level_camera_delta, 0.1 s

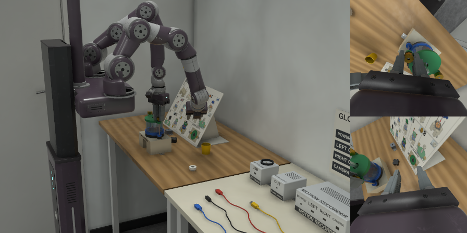R 88 618 1962, -7 64 76, 100 0 9, 44. L -78 626 1962, 0 100 -1, -77 0 63, 25. Base. Camera 803, 0 30 95, 100 0 0

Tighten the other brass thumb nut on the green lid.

R500500500500500500500 L499500501500555500475
